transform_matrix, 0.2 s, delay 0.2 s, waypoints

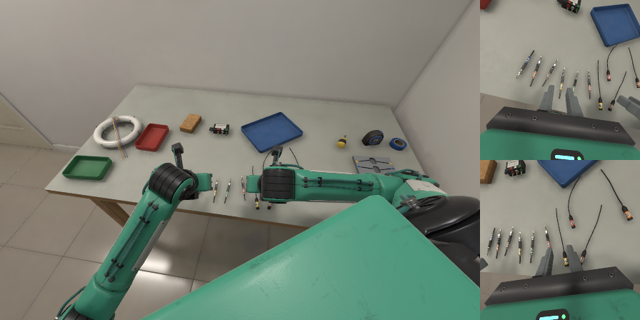R 417 -252 901, 52 -14 -84, -42 -90 -10, 28. L 499 -84 914, 42 -37 -83, -47 -87 15, 24. Camera 123 -35 1464, 57 -28 -77, -44 -90 0
right matrix: 0.747 -0.418 0.517 0.417 -0.405 -0.903 -0.144 -0.252 0.527 -0.102 -0.844 0.901; gripper: 0.028
left matrix: 0.772 -0.473 0.424 0.499 -0.329 -0.869 -0.370 -0.084 0.543 0.146 -0.827 0.914; gripper: 0.024

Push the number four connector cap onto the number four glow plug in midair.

right matrix: 0.817 -0.398 0.417 0.397 -0.353 -0.917 -0.184 -0.245 0.456 0.003 -0.890 0.863
left matrix: 0.764 -0.475 0.437 0.503 -0.405 -0.880 -0.248 -0.118 0.503 0.012 -0.864 0.866
